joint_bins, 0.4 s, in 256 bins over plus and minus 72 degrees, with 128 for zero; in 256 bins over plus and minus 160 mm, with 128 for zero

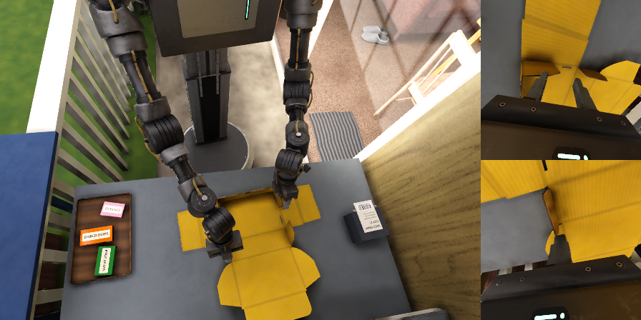R joints 40 -4 -21 45 -8 -58 32, 712 -119 86, 44 5 -89, 3 100 7, 0. L joints 20 4 -23 84 -21 -81 -47, 571 132 92, 36 0 -93, 93 -2 36, 50. Torso joints 920. Base. Camera 742 -162 1023, -36 18 -91, 28 96 8

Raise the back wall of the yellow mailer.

112 131 129 162 126 106 131 1 128 128 128 128 128 128 128 116 128 128 128 128
